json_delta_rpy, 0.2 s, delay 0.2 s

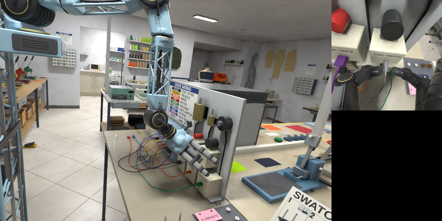R 719 -351 169, 74 -12 -66, -2 -99 15, 19, tips 0 -22 158, 30 125 157, 0 20 160, -30 123 158. Base. Camera 230 -982 565, 43 87 -24, 90 -41 11

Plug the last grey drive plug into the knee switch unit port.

{"arm": {"position": {"x": -1.2, "y": 0.1, "z": -0.7}, "rotation": {"roll": 0.4, "pitch": 1.1, "yaw": -0.6}}}
